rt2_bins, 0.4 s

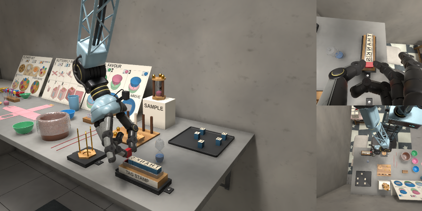R 484 -222 90, 6 -58 -81, -98 -17 5, 17, tips 0 -21 176, 30 91 178, 0 19 178, -30 -25 119. Base. Camera 88 -767 423, 67 69 -29, 71 -70 -1

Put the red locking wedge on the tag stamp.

0 128 128 126 128 128 128 251 128 128 128 128 128 128 128 128 128 128 128 128 128 128 128
